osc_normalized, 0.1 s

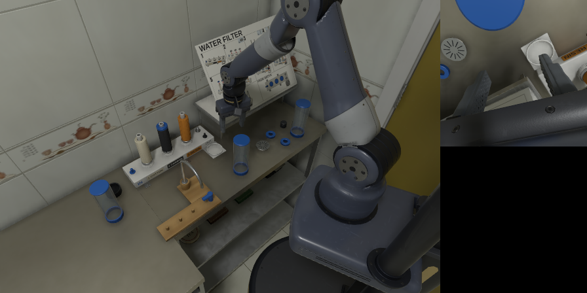R 479 -155 939, 5 -3 -100, 62 79 1, 65. Base. Camera 141 544 1614, 35 -62 -71, -89 -46 -3

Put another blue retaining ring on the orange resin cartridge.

[-0.094, -0.100, -0.055, -0.006, -0.005, 0.000, -0.19, 0.000, 0.000, 0.000]
